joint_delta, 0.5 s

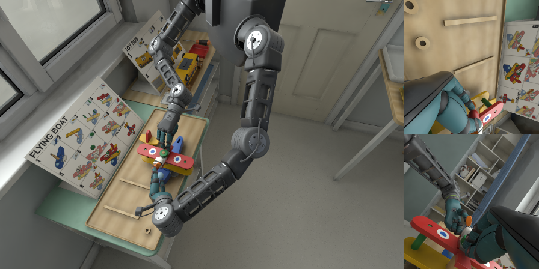R joints 48 2 -87 94 -15 -50 69, 440 271 125, 41 40 -82, 59 57 57, 0, tips 15 43 124, 24 51 125, 6 51 125, -10 41 60. L joints 35 44 -23 52 108 -100 57, 523 354 120, -25 -96 12, -25 18 95, 6, tips 15 -31 124, 15 -61 125, 7 -44 71, -10 -40 63. Torso joints 268. Base. Camera 500 781 867, -23 -55 -81, -91 42 -3

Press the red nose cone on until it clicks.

R500499500499500501500501t501503499i500499500m500499499r500500500 L511497497483494496489494t501494499i501507498m500500495r500499496 B500500500
